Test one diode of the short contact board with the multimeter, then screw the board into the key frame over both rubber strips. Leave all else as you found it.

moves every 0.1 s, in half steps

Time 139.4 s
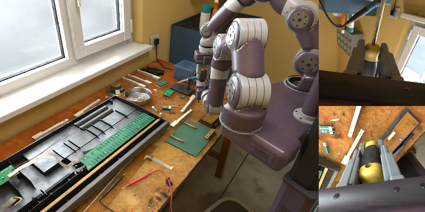C534 R559646527500600500600500508033e598540498 L558653529492505600400500492027e564582464

hold
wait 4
L501498498500500500524
hold
hold
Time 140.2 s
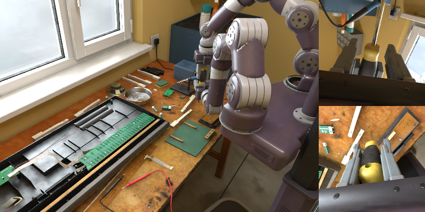C534 R559646527500600500600500508033e598540498 L558653529492505600400500492051e564582464

hold
L501498494
L501498487
L498496475
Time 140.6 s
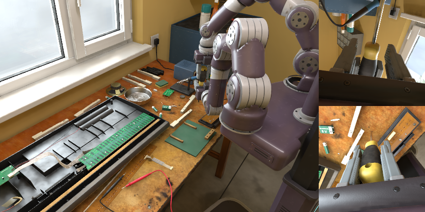C534 R559646527500600500600500508033e598540498 L558653528492505600400500492051e564582464

L491496463500496500500
R504498495 L467498461502490501500
R510498493 L434498467502482501500
R519498491 L408498471500476500500
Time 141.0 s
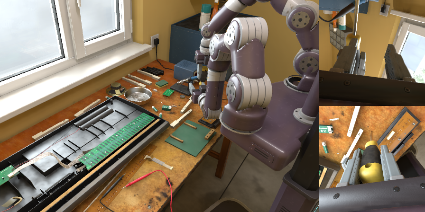C534 R560647527500600500600500508033e599539498 L549653520483505598401500483051e560582462

R529500485 L393498470500472500500
R537500482 L389498469500470500500
R543500478 L391498463500470500500
R545500479 L408498466500472500500
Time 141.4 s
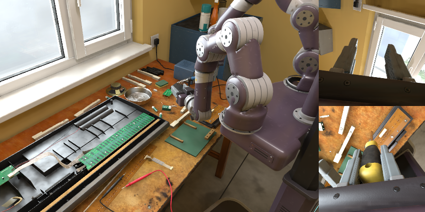C534 R568647523499600501600500508033e603536496 L526653514464506593407500464051e549582459

R543500478 L433498474502480501500
R544500481 L461498484502488501500
R544500481 L484498492500494500500
R544502481 L497498497
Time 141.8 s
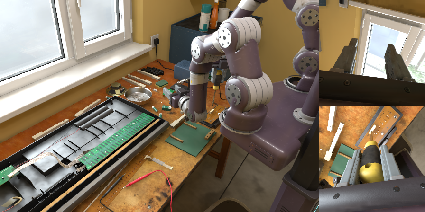C534 R577648519500600500600500508033e607533494 L519653511457505590410500457051e545582457

R542504480
R540508481
R534510483
R528510487
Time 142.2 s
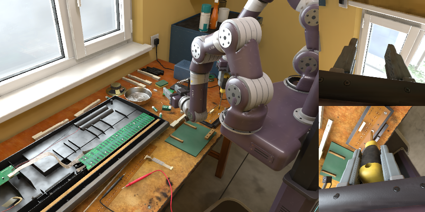C534 R584650516500600500600500508033e610532493 L519653511457505590410500457051e545582457

R520508489
R512504492
hold
hold
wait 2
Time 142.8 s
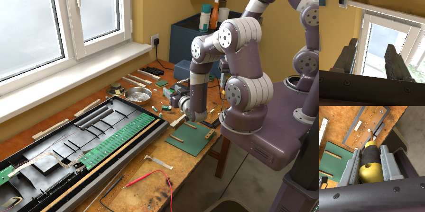C534 R586651515500600500600500508033e611532493 L519653511457505590410500457051e545582457

hold
L503498499
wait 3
R498500499
R495502497
R491504496
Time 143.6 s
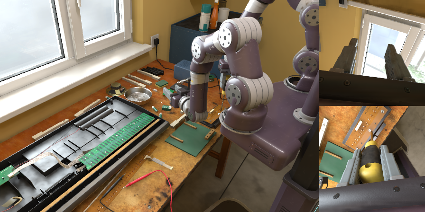C534 R585651515500600500600500508033e610532493 L519653511457505590410500457051e545582457

R490504498
R492504498
R496506498
R501508498
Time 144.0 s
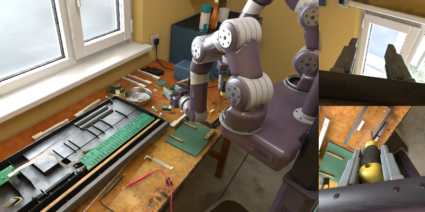C534 R584653515500600500600500508033e609533494 L519653511457505590410500457051e545582457

R501510498
R501510498
R501510498
R501498498
